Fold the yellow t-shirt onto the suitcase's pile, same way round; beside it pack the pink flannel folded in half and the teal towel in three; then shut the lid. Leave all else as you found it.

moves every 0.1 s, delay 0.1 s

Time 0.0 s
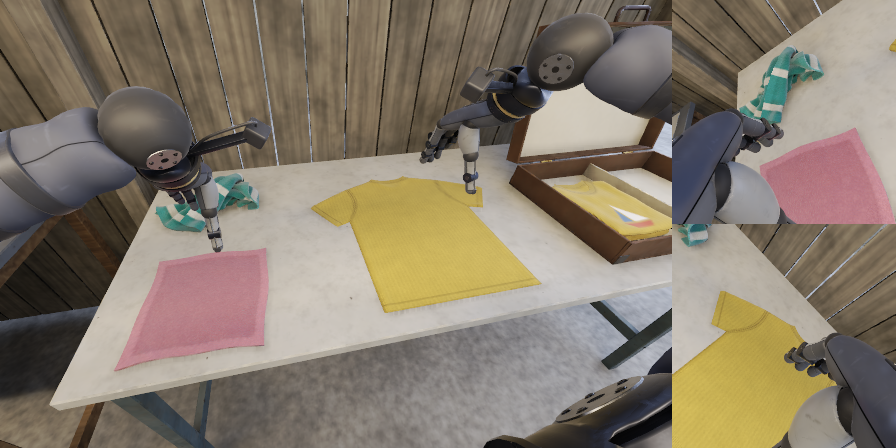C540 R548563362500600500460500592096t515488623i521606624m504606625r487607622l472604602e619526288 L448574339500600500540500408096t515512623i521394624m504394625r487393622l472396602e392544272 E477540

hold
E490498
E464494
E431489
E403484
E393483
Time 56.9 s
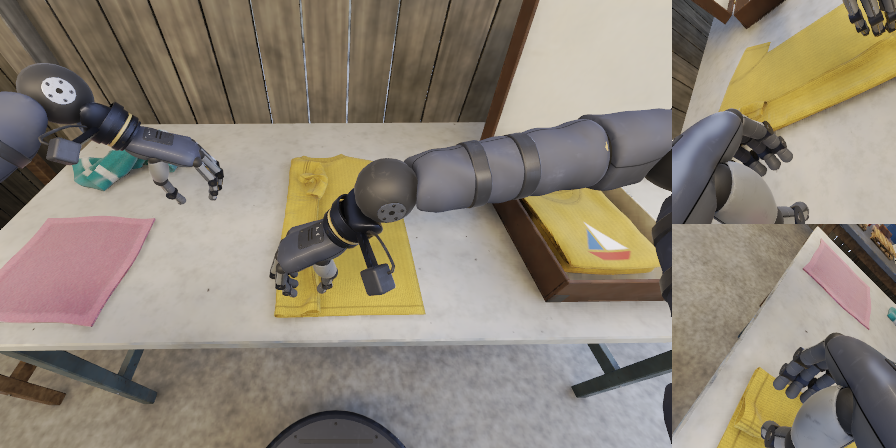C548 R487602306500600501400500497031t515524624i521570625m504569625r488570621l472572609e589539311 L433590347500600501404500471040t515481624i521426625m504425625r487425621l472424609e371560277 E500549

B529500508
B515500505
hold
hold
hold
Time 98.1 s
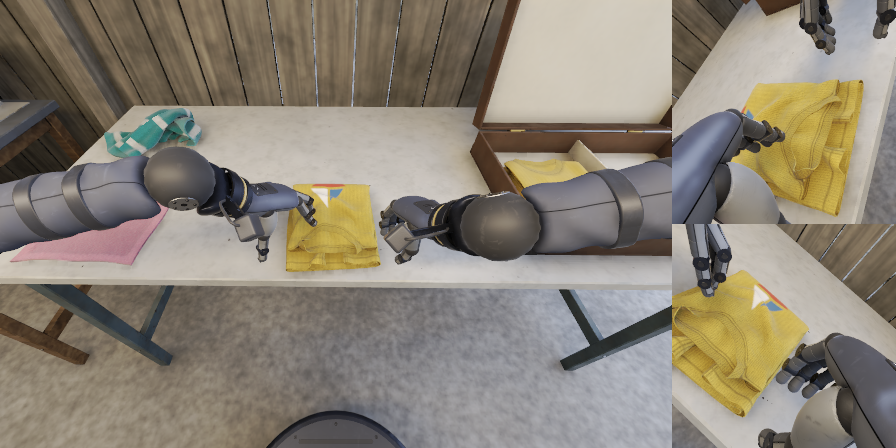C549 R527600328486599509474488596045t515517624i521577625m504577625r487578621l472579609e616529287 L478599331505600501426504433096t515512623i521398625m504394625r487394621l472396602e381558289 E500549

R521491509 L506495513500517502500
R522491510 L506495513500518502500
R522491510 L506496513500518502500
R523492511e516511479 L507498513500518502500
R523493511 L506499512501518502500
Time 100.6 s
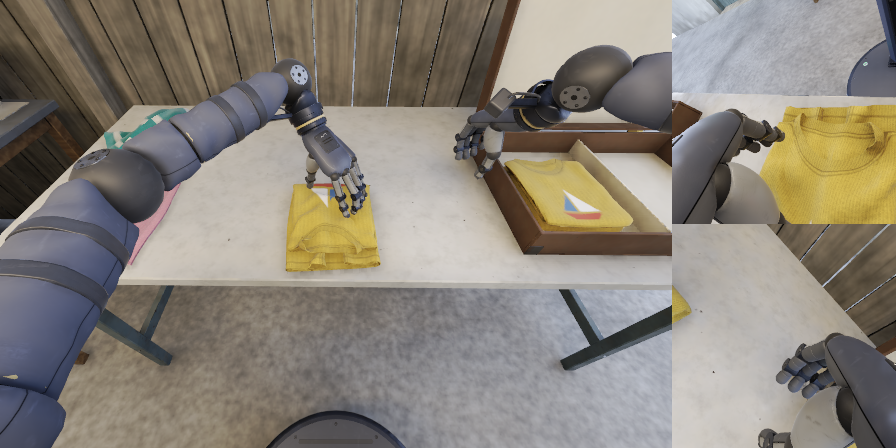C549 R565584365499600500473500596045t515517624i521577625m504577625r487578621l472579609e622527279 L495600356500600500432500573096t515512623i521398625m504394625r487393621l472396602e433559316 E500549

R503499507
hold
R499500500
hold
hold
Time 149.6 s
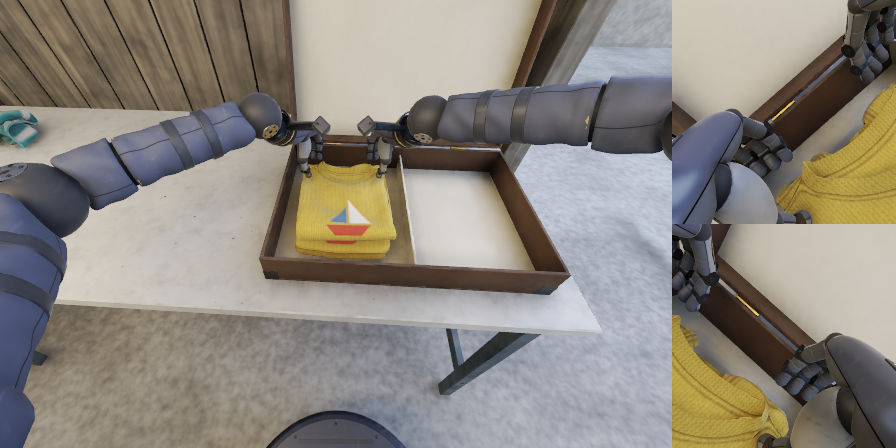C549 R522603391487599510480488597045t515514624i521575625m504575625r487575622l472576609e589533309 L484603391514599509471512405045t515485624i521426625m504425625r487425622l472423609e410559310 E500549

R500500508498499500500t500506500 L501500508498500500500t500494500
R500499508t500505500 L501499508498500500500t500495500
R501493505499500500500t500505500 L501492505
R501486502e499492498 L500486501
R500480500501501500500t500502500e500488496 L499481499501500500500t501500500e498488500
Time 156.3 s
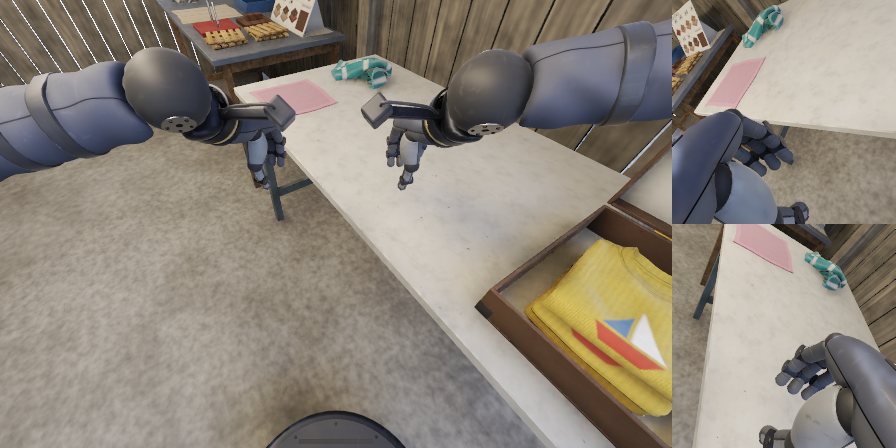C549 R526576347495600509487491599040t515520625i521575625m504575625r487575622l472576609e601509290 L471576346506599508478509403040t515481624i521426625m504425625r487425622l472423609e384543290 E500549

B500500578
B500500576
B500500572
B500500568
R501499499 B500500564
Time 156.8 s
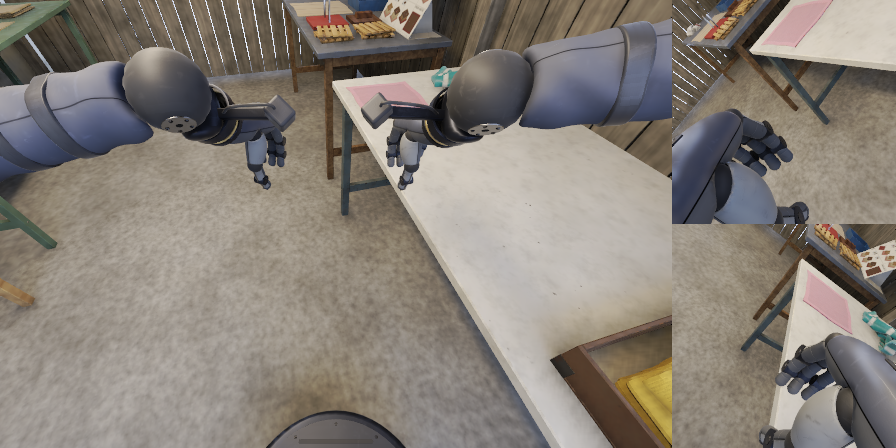C549 R526576347496600509487491599040t515520625i521575625m504575625r487575622l472576609e602509290 L471576346506599508478509403040t515481624i521426625m504425625r487425622l472423609e384543291 E500549

B500500560
B500500554
B500500549
B500500543
R501500500 L501500500 B500500537
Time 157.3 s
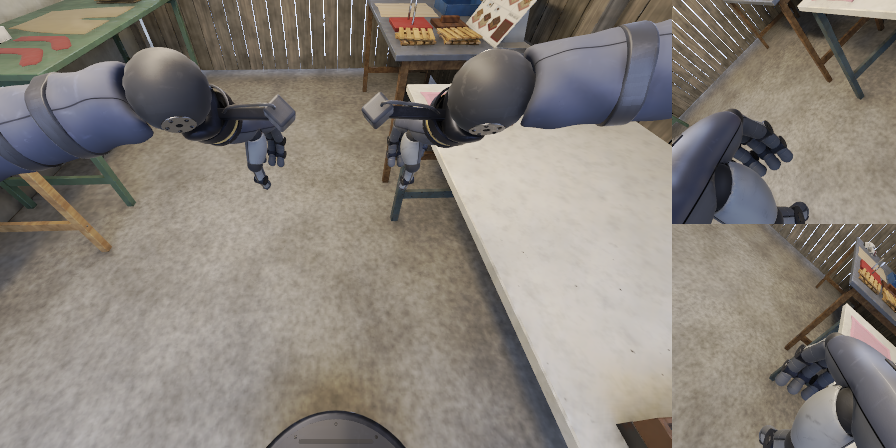C549 R526576347496600509487491599040t515520625i521575625m504575625r487575622l472576609e603509289 L471576346506599509478510403040t515481624i521426625m504425625r487425622l472423609e385543292 E500549

B500500531
B500500525
B500500518
R501500500 L501500500 B500500511
hold
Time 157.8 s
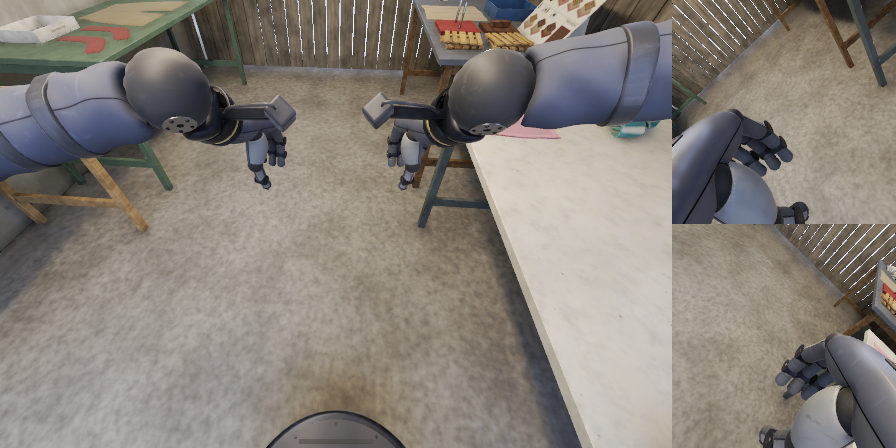C549 R526576347496600509487491599040t515520625i521575625m504575625r487575622l472576609e604509287 L471576346506599509478510403040t515481624i521426625m504425625r487425622l472423609e386543294 E500549

B502500501
B506500500
L500500501 B510500500
R500501501 B515500499
B520500499
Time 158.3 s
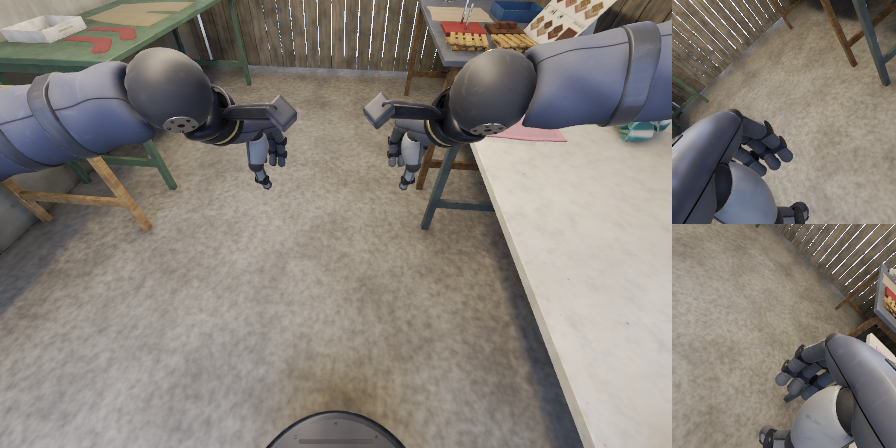C549 R526576347495599509487491599040t515520625i521575625m504575625r487575622l472576609e604509288 L471576347505599509478510403040t515481624i521426625m504425625r487425622l472423609e387543295 E500549

B524500499
B528500500
B532500500
B536500499
B540500499
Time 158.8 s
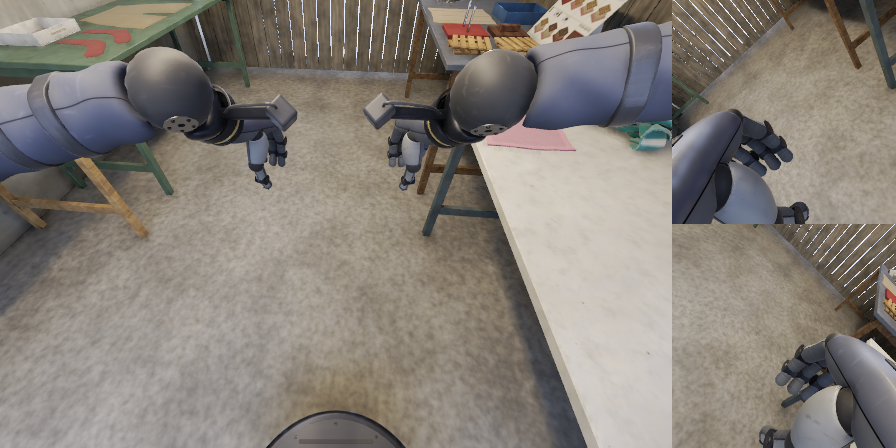C549 R526576347495599509487491599040t515520625i521575625m504575625r487575622l472576609e604509289 L471576347505599509478510403040t515481624i521426625m504425625r487425622l472423609e387543297 E500549

B544500499
B548500499
B551500499
B554500499
B557500499
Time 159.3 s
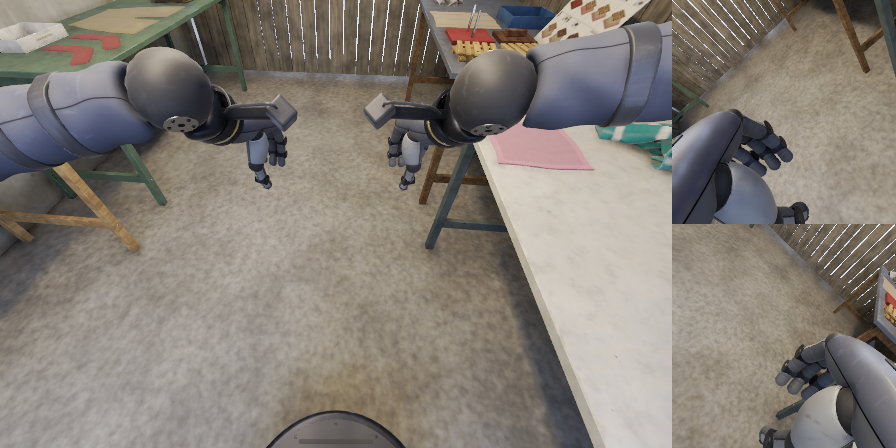C549 R526576347495600509487491599040t515520625i521575625m504575625r487575622l472576609e604509290 L471576347505599509478510403040t515481624i521426625m504425625r487425622l472423609e387543297 E500549

B560500499
B563500499
B565500499
B567500499
B569500499
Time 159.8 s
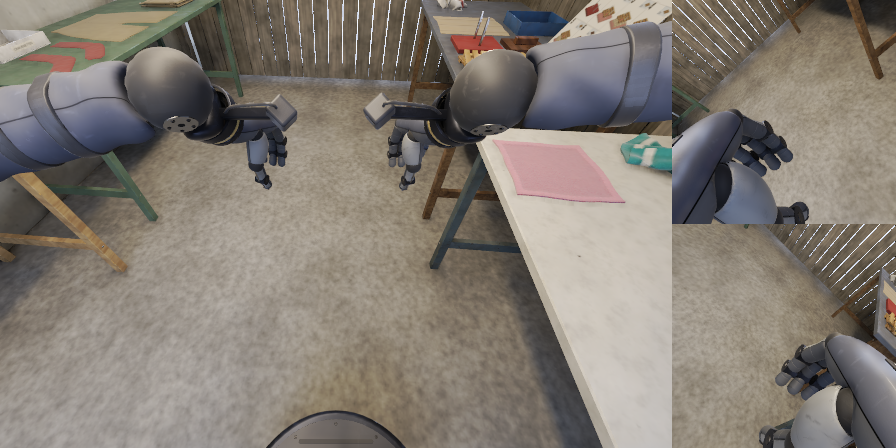C549 R526576347495600509487491599040t515520625i521575625m504575625r487575622l472576609e604509291 L471576347505599509478510403040t515481624i521426625m504425625r487425622l472423609e387543298 E500549

B571500499
B572500499
B573500499
B574500499
B575500499
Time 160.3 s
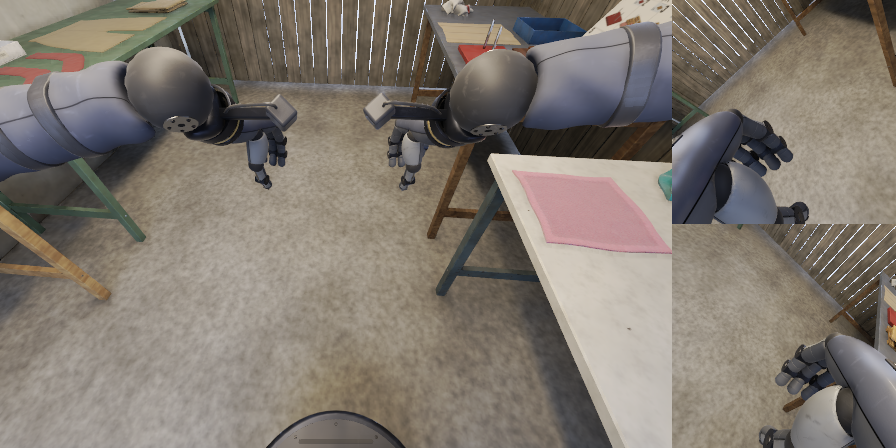C549 R526576347495600509487491599040t515520625i521575625m504575625r487575622l472576609e604509287 L471576347505599509478510403040t515481624i521426625m504425625r487425622l472423609e387543294 E500549

B575500499
B575500499
B575500499
B575500499
B574500499
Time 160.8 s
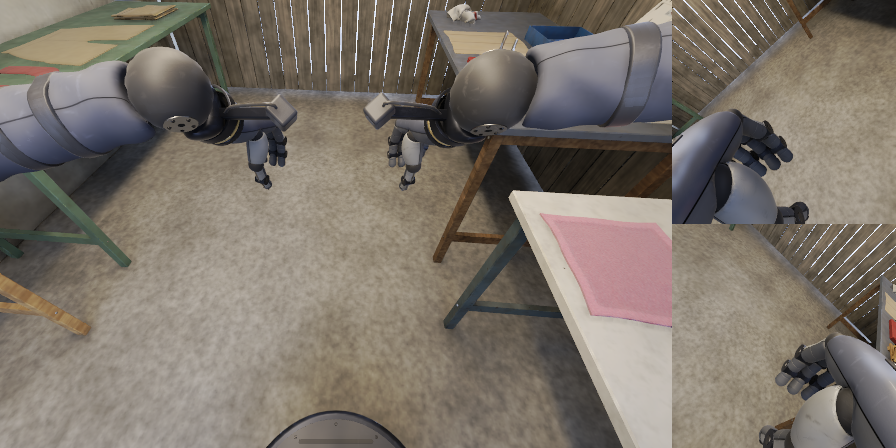C549 R526576347495600509487491599040t515520625i521575625m504575625r487575622l472576609e604509291 L471576347505599509478509403040t515481624i521426625m504425625r487425622l472423609e386543298 E500549

B572500498
B571500498
B570500499
B568500499
B565500499
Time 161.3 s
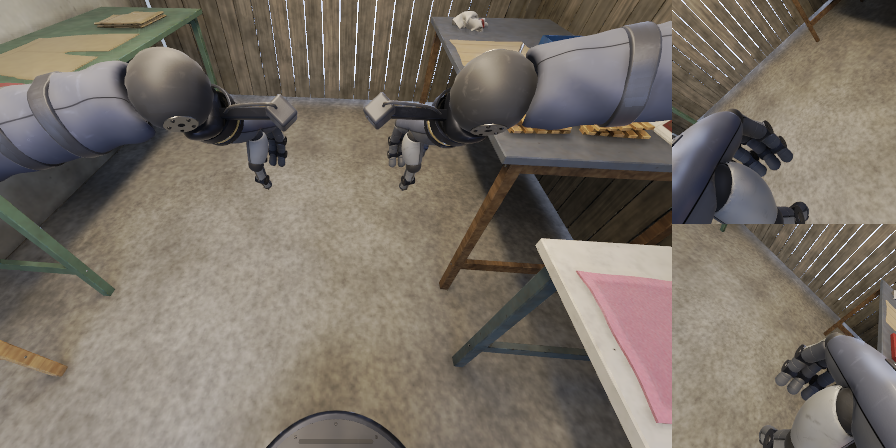C549 R526576346495600509487491599040t515520625i521575625m504575625r487575622l472576609e604509287 L471576347505599508478509403040t515481624i521426625m504425625r487425622l472423609e386543294 E500549

B563500499
B561500499
B558500499
B555500499
B552500499
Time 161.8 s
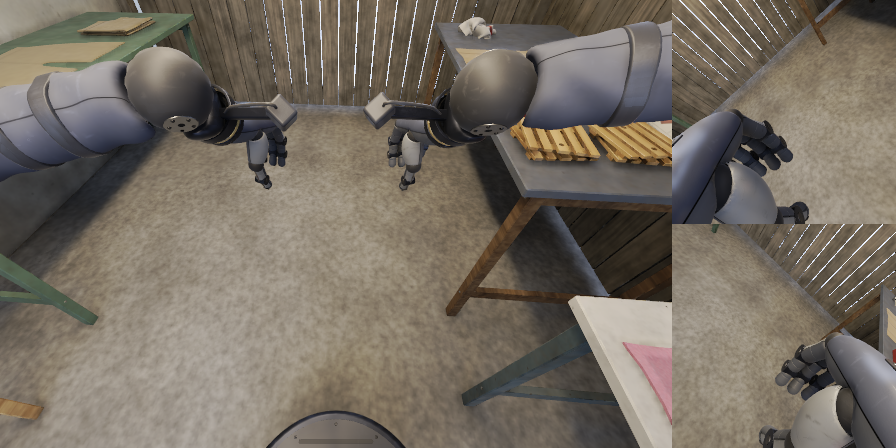C549 R526576346495600509487491599040t515520625i521575625m504575625r487575622l472576609e604509289 L471576347505600508478509403040t515481624i521426625m504425625r487425622l472423609e387543297 E500549

B549500499
B545500500
B541500500
B537500500
B533500499
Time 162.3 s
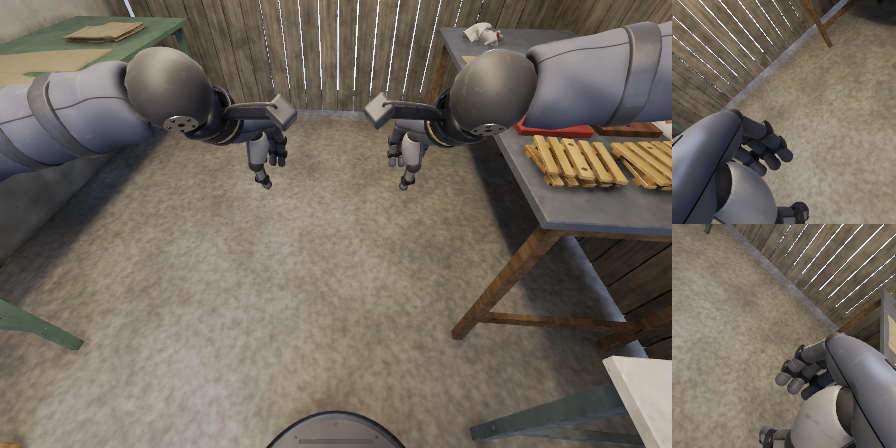C549 R526576346495600509487491599040t515520625i521575625m504575625r487575622l472576609e604509288 L471576347505600508478509403040t515481624i521426625m504425625r487425622l472423609e386543296 E500549

B529500499
B525500499
B521500500
B516500500
B512500500
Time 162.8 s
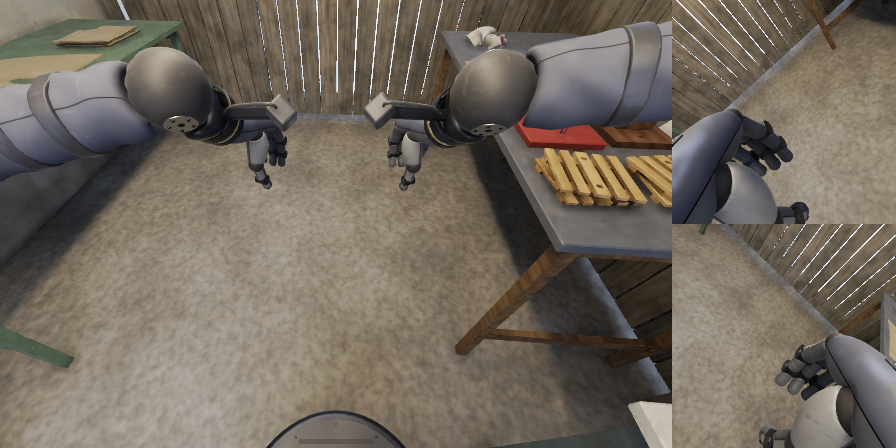C549 R526576346495600509487491599040t515520625i521575625m504575625r487575622l472576609e604509286 L471576346505600508478509403040t515481624i521426625m504425625r487425622l472423609e386543294 E500549

B507500500
hold
hold
hold
hold
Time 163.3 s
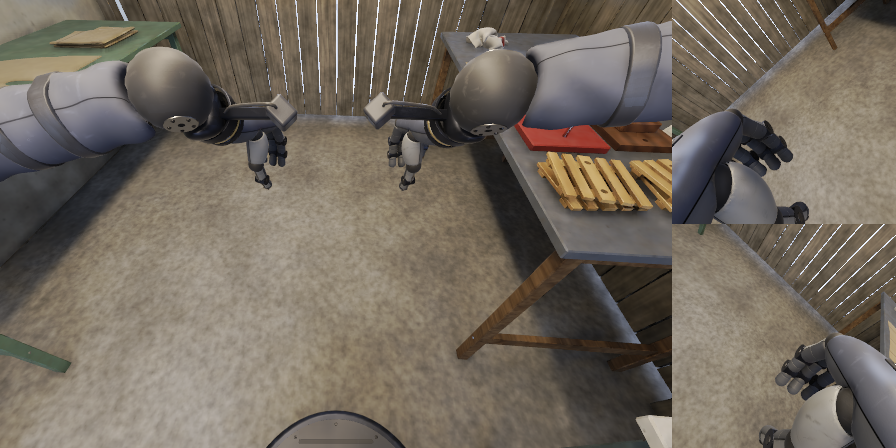C549 R526576347495600509487491599040t515520625i521575625m504575625r487575622l472576609e604509287 L471576347505599509478510403040t515481624i521426625m504425625r487425622l472423609e386543294 E500549

hold
hold
B500500497
B500500491
B500500483
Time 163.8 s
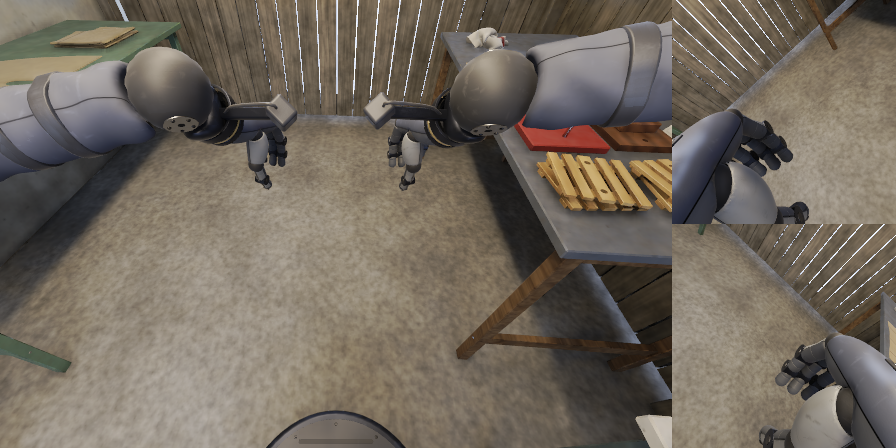C549 R526576347495600509487491599040t515520625i521575625m504575625r487575622l472576609e605509286 L471576347505599509478510403040t515481624i521426625m504425625r487425622l472423609e387543295 E500549

B500500476
R501500500 B500500470
L501500500 B500500464
B500500459
R501500500 L501500500 B500500453
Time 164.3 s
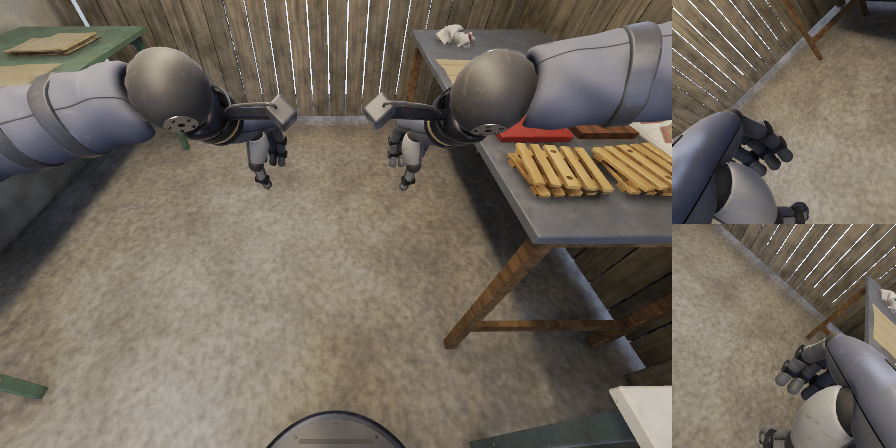C549 R526576346495600509487491599040t515520625i521575625m504575625r487575622l472576609e604509287 L471576347506599509478510403040t515481624i521426625m504425625r487425622l472423609e387543294 E500549

B500500448
B500500442
R501500499 B500500438
L501500500 B500500433
B500500430
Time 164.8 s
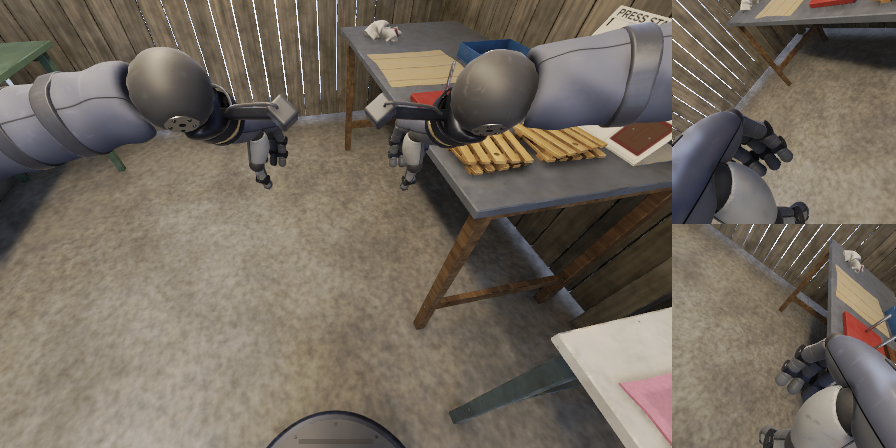C549 R527576346495600509487491599040t515520625i521575625m504575625r487575622l472576609e606510284 L471576347505599508478509403040t515481624i521426625m504425625r487425622l472423609e389543297 E500549

B500500426
B500500423
B500500420
B500500419
B500500417
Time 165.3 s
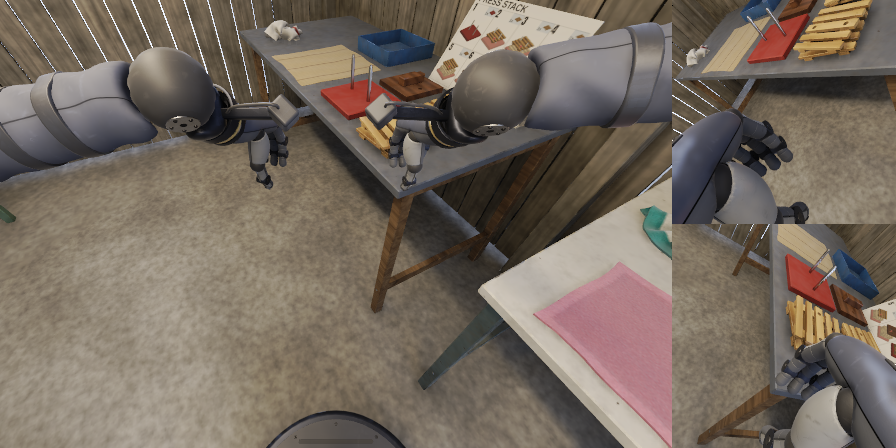C549 R527576346495600509487491599040t515520625i521575625m504575625r487575622l472576609e605510286 L472576347505599508478509403040t515481624i521426625m504425625r487425622l472423609e387543294 E500549

B500500416
B500500415
B500500415
B500500416
B500500417
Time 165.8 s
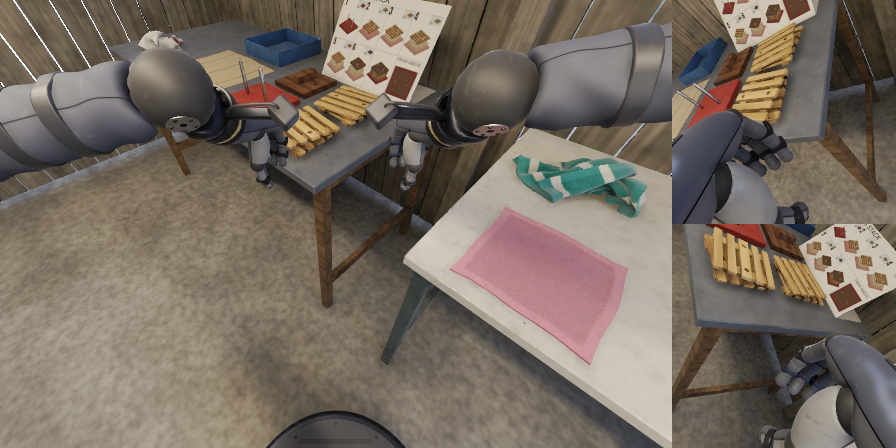C549 R527576346495600509487491599040t515520625i521575625m504575625r487575622l472576609e607510283 L472576347505600508478509403040t515481624i521426625m504425625r487425622l472423609e389543298 E500549

B500500418
B500500420
B500500424
B500500427
B500500430
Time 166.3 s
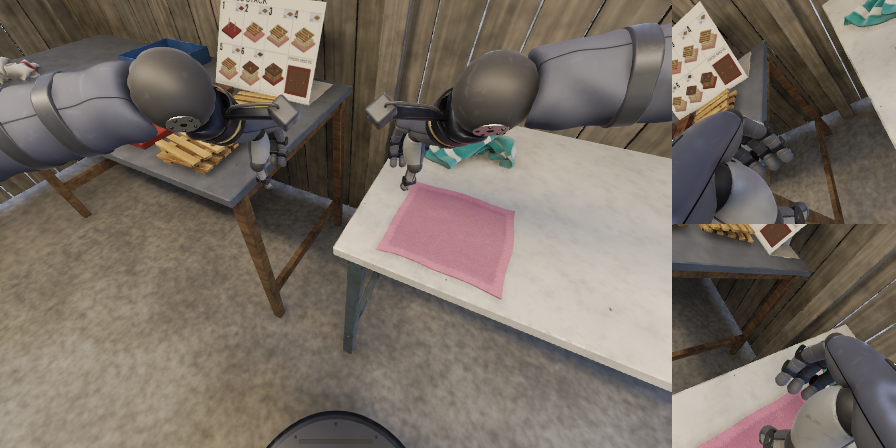C549 R527576346495600509487491599040t515520625i521575625m504575625r487575622l472576609e604510286 L472576347505600508478509403040t515481624i521426625m504425625r487425622l472423609e387543294 E500549

B500500434
B500500439
B500500444
B500500449
B500500454
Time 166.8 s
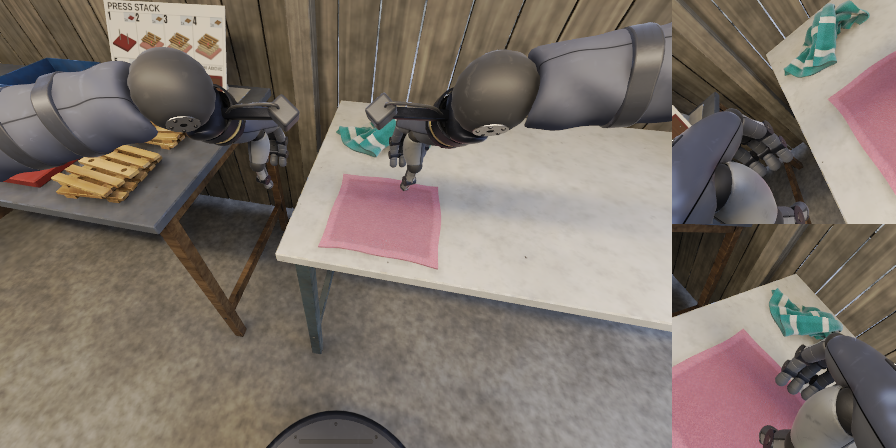C549 R527576346495600509487491599040t515520625i521575625m504575625r487575622l472576609e606510285 L472576347505599508478509403040t515481624i521426625m504425625r487425622l472423609e388543297 E500549

B500500460
R499500500 L499499500 B500500466
B500500473
B500500479
L499500499 B500500485
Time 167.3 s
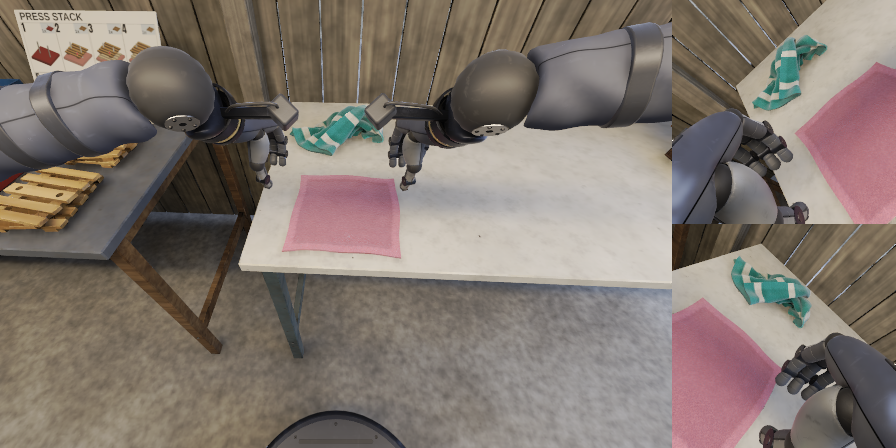C549 R526576346495599509487491599040t515520625i521575625m504575625r487575622l472576609e604510287 L471576347505599508478509403040t515481624i521426625m504425625r487425622l472423609e387543294 E500549

R499500500 B500500492
L499500500
hold
hold
hold
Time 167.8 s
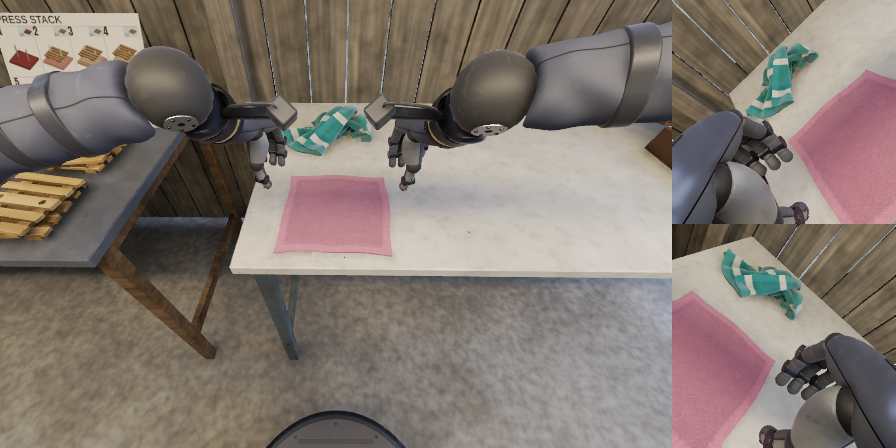C549 R526576346495600509487491599040t515520625i521575625m504575625r487575622l472576609e604510287 L471576347505599509478510403040t515481624i521426625m504425625r487425622l472423609e387543294 E500549

hold
R500503510t500503500m500499500r500498500l500498500 L501503510499499500500t500498500r500502500l500502500
R499506521499500500500t501509498i500496499m500497499 L501506521t501488498i500505499m500503499
R499510527498501500500t500504499i500499500m500499500 L501510528498498500500t500496500i500502500m500501500
R499511529498501500500t500499500i500498500m500499500 L502512529498498500500t501487497i500507499m500504499
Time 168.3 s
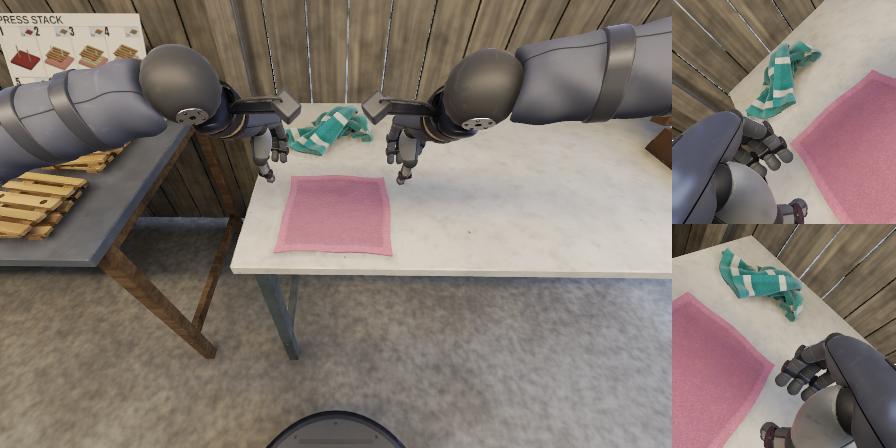C549 R526579355496600507488493599033t515525624i521573625m504573625r487573622l472575609e602512290 L472579356505600506481507402031t515474624i521429625m504427625r487427622l472425609e389544297 E500549

R499513530498501500500e487507515 L502513530498497500500t500505501i500499501m500501501
R499515530498501501500e486508516 L502514531498497500500
R499517531498501501500 L501517532498497500500
R499520532498501500500t500499500 L501520532499497500500
R499522531498501500500 L501522531498497500500
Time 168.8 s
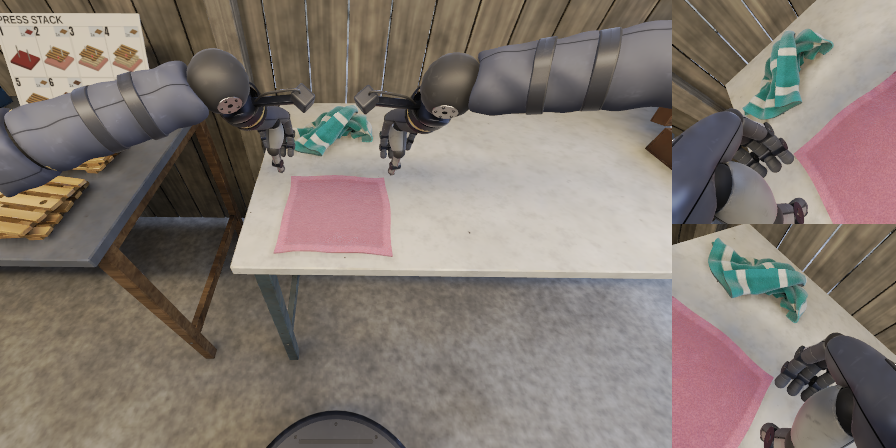C549 R525587370495600503489497599036t515522624i521572625m504573625r487573622l472575609e594518300 L472587371505600502485503401035t515478624i521428626m504428626r487427622l472425609e397549303 E500549

R499522530498501500500 L501522530498497500500e516507510
R500523528498501500500 L501524528498497500500
R500524526498501501500 L501524526498497500500
R500524523 L501525523499497500500
R499523521500500500500e486517511 L500523521500498500500
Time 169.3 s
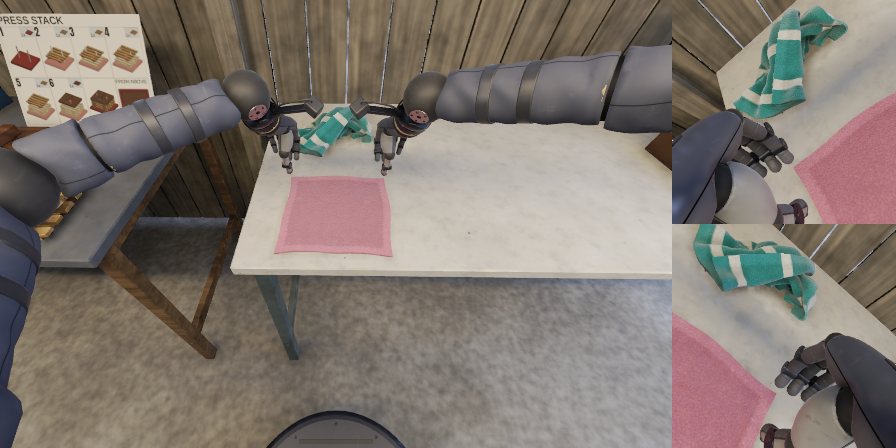C549 R525600385494600498491501600036t515521624i521572625m504573625r487573622l472575609e586528308 L473600386505600498491499400035t515478624i521428626m504428626r487427622l472425609e407554309 E500549

R500523518e487515509 L499524518500499500500
R500523515e488516509 L500523515
R500523512e490516508 L500523512
R500520510e492514506 L500520510
R500511506 L500512506
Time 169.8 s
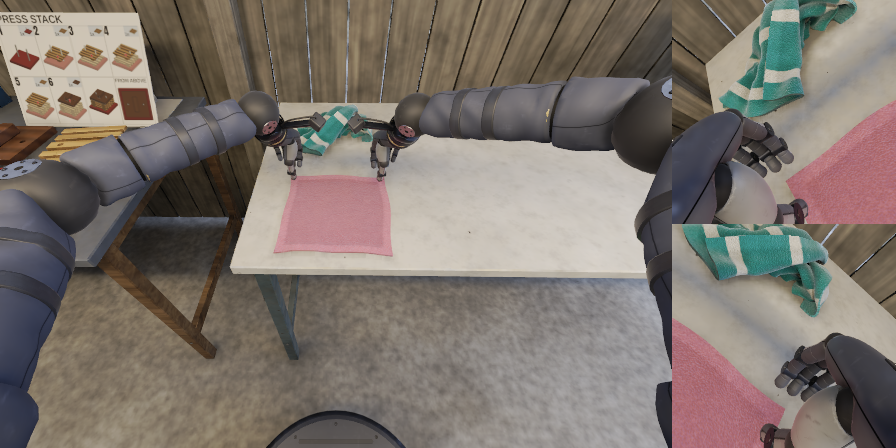C549 R524613393495600498491501600036t515521624i521572625m504573625r487573622l472575609e580536313 L473613394505600498492498400035t515478624i521428626m504428626r487427622l472425609e413560311 E500549

hold
hold
R500500499
L500500500
R500503500 L501503500
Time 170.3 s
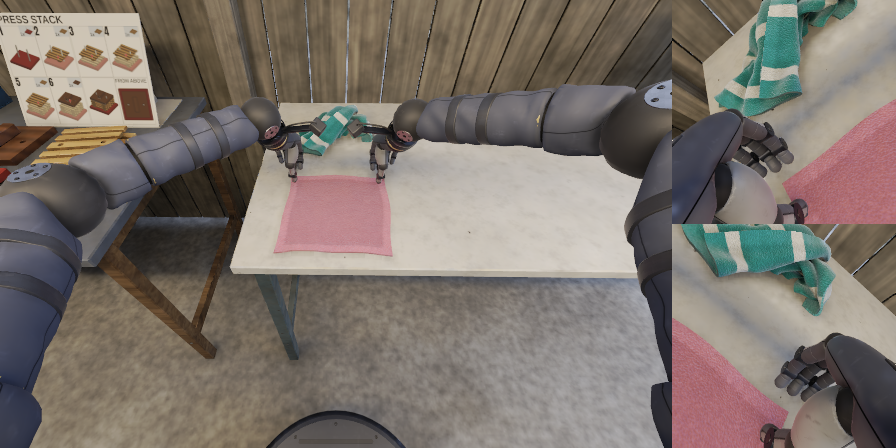C549 R525613394495600499491501600036t515521624i521572625m504573625r487573622l472575609e580537313 L473613394505600498492499400035t515478624i521428626m504428626r487427622l472425609e413561311 E500549

R500506500 L502505500
R500508499 L502507500
R500509499 L502508500
R500508500 L503508500
R500506500 L503507500
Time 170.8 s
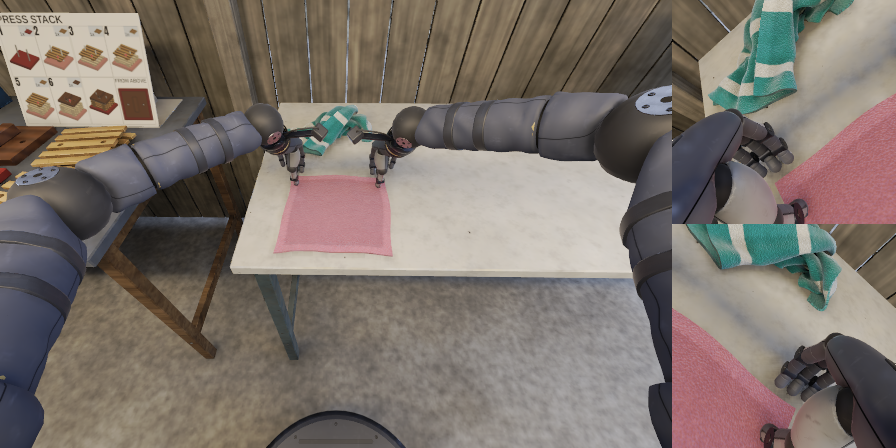C549 R525617393495600498491501600036t515521624i521572625m504573625r487573622l472575609e580539313 L474617394505600498492499400035t515478624i521428626m504428626r487427622l472425609e414563311 E500549

hold
R500503499
L500502500t500501500
R500503500
Rt501504500i500497500m500496500r500495500l500496500 Lt500497500i500505500m500505500r500504500l500503500
R500503499t500504500i500496500m500495500l500495500 L500502499t500496501i500506500m500506500r500505500l500504500
R500503498m500495500r500494500l501495500 L500502498i500506500m500506500r500505500l500504500
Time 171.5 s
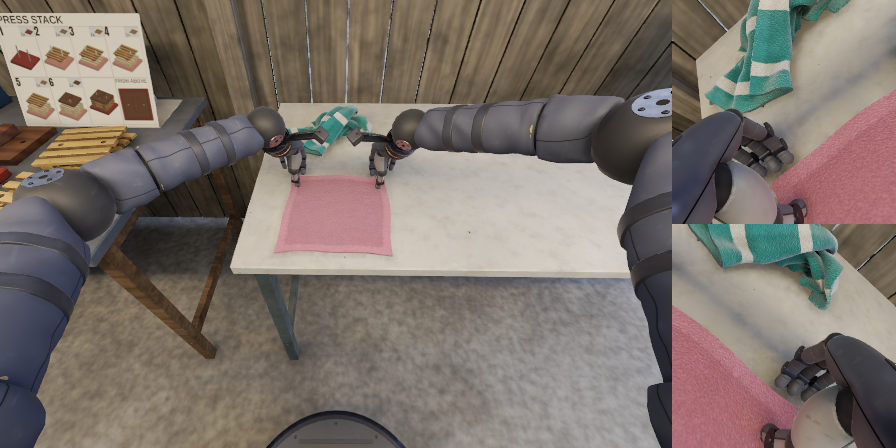C549 R525617393495600499491501600032t514523624i521570625m504570625r487570622l472571609e580540314 L474618394505600498492499400030t514477624i521432626m504432626r487430622l472427609e414563312 E500549

R500503498t501504500i500496500m500495500r500494500l501495500 L499502498t501495500i500506500m500506500r500505500l500505500
R500503498t501504500i500496500m500495500r500494500l500495500 Lt501494500i500506500m500506500r500505500l500505500
R501503498t501504500m500495500r500494500l500495500 L499502499t501494500i500506500m500506500r500505500l500505500
R501503498t501504500i500496500m500495500r500494500l500495500 L499502498t500494500i500506500m500506500r500505500l500506500
R500503498t501504500i500496500m500495500r500494500l500494500 L499503498t500493500i500506500m500506500r500505500l500506500
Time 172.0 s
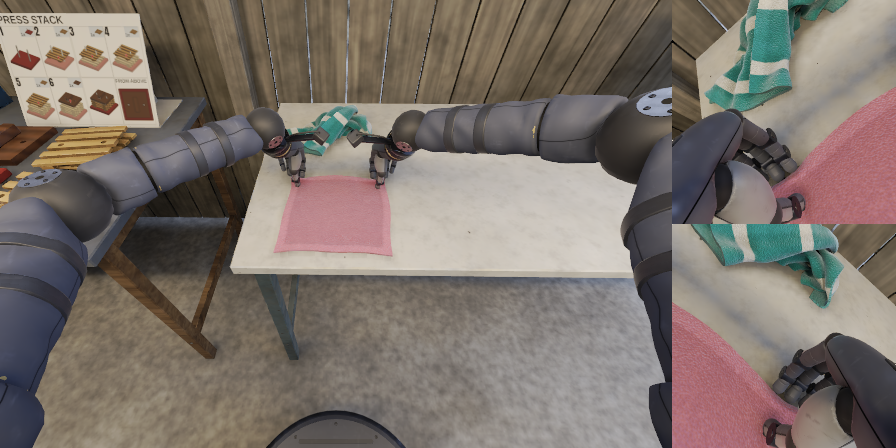C549 R525617392495600499491501600022t515527624i521565625m504563625r487562622l472565609e581539314 L474617393505600498492499400017t515471625i521439626m504440626r487437622l472434610e413563311 E500549

R500503498t500504500i500496500m500495500r500494500l500494500 L499503498t500493499i500507499m500506499r500505500l500506500e498497500
R500503498t500504500i500496500m500495500r500494500l500494500 L499503498t500493499i500507499m500506499r500505500l500506500
R500503498t500504500i500496500m500495500r500494500l500494500 L499503499t501493499i500506499m500506499r500505500l500506500
R500503498t501504500i500496500m500495500r500494500l500494500 L499502499i500505500m500505500r500505500l501506500
R501503498t501504500i500496500m500495500r500494499l500494500 L499502498t500498499i500506499m500506499r500505500l501506500
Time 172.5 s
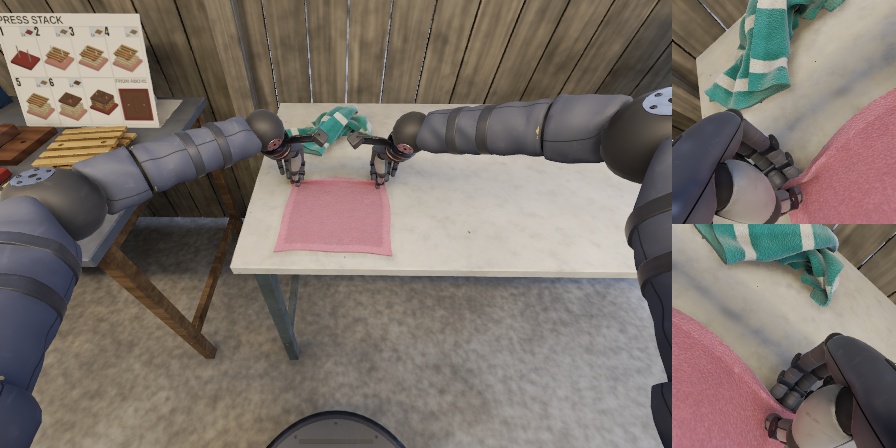C549 R525617391495600499491501600010t514533624i521559625m504555626r487552622l472556610e581538313 L474617392505600498492499400004t515465625i521447626m504447626r487444622l472443610e412562311 E500549

R501503498t501504500i500496500m500494500l501494500 L499503498i500507498m500506499r500505500l500506500
R500503498t500504500i500495500m500494499 L499503498t501481494i499510496m501505497r500506500l500505499
Rt500505500i500495500m500494499 Lt504465485i498516492m501508495
Rt500506500i500494500 Lt506455476i497522488m501511493
Rt501502500i500493499
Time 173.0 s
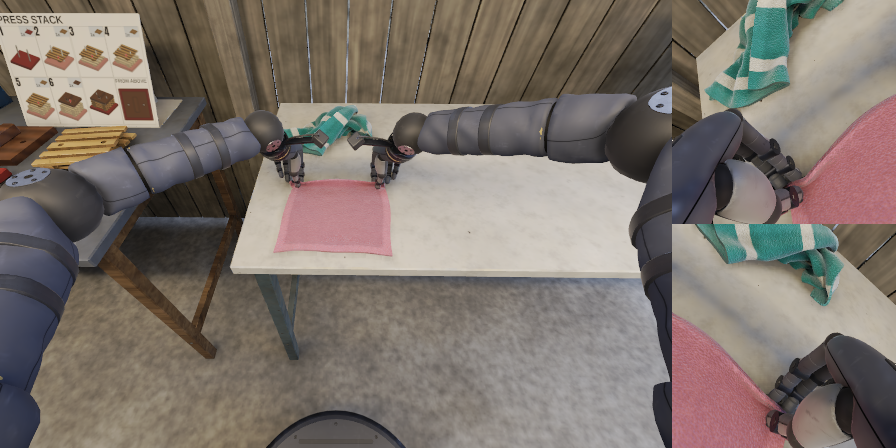C549 R525617390495600499491501600003t514535625i521555626m503551627r487548621l473549610e582538313 L474617391505600498492499400000t515464625i520448626m504450625r487452622l472451609e411562311 E500549

R501504499t501504499
Rt502520493i499488496m501491496 L499502500t506458476i498525487
Rt504535484i498482491m502488493
Rt506545475i497476487m502485491
R500497499500500500500 L500495500501500500500
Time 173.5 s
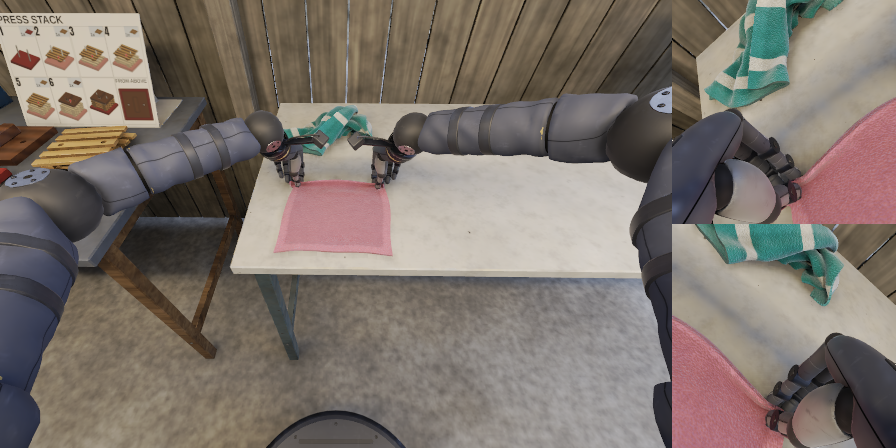C549 R525617390495600499491501600000t515536625i521551626m505550627r487548621l473549610e582538313 L474617391505600498492499400000t515462624i521447626m502451625r487453622l473451609e411562311 E500549

R500488497502500500500t506543476i497476488 L500486498503500500500
R500481496504500500500m500484491 L499481496504500500500
R500480494504500500500 L499480494504500500500
R500482491504500500500 L500482492503500500500
R500484490504500500500 L499484491503499500500
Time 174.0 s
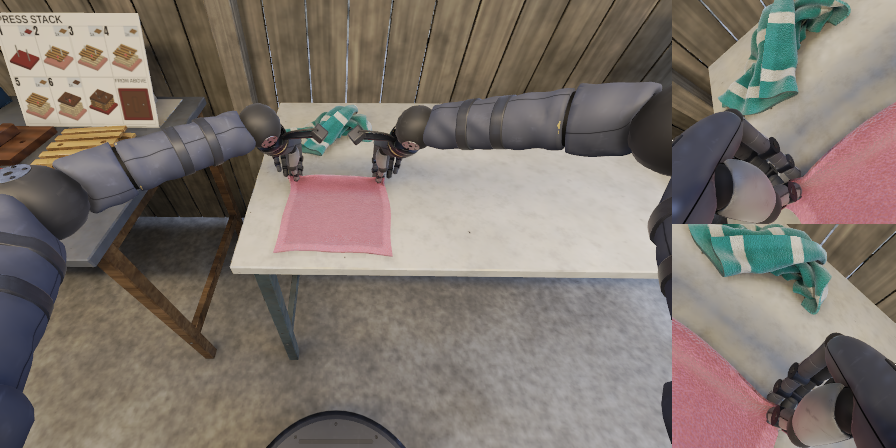C549 R525610388495600504491496599000t515538625i522552626m504551627r487548621l473549610e586533310 L474610389505600504492504400000t515462624i521447626m502451625r487453622l473451609e407559309 E500549

R499486489503500500500 L499485489504500500500
R499486487503500500500 L499486486504500500500
R500487484503500500500 L499487485503500500500
R500488484504500500500 L499488484503500500500e490492495
R500493489 L499492489
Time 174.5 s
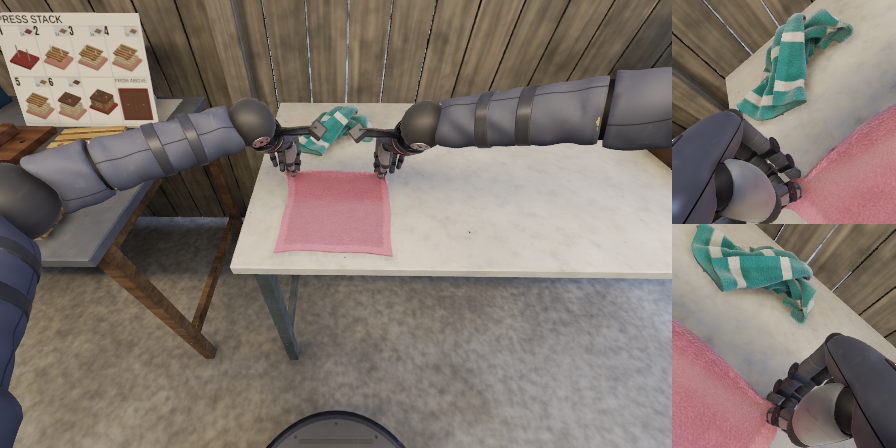C549 R525601380494599512491488599000t515538625i522552626m504551627r487548621l473549610e592528306 L473601381505599512492512401000t515462624i522447626m502451625r487453622l473451609e401556306 E500549

L500498496501500500500
R500500500
hold
L500500500
hold
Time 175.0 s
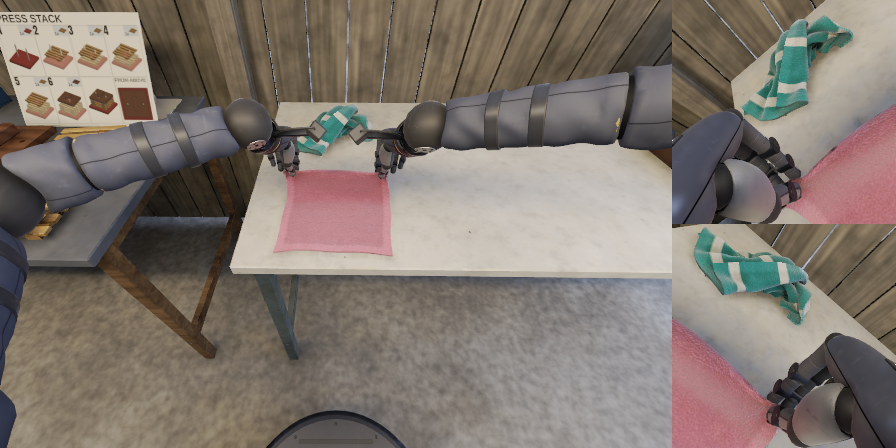C549 R524600379494599512491487599000t515538625i522552626m504551627r487548621l473549610e592527305 L473600380505599512492513401000t515462624i522447626m502451625r487453622l473451609e400555305 E500549

hold
R501501500
hold
hold
R501500499
hold
